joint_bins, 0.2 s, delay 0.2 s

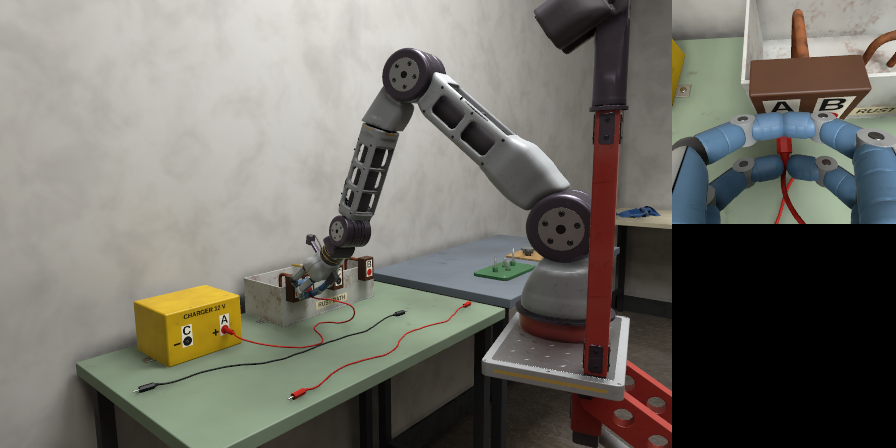R joints 3 41 119 22 -26 80, 887 -70 104, 68 -19 -71, -28 -96 -1, 0, tips 18 -5 131, 18 4 131, -18 9 131, -18 -9 131. Torso joints 485. Base. Camera 126 1049 481, 50 -85 -15, -86 -50 -3

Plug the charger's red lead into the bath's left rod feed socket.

128 128 128 128 128 128 0 128 116 136 128 143 141 128 140 138 128 115 139 128 128 128 128
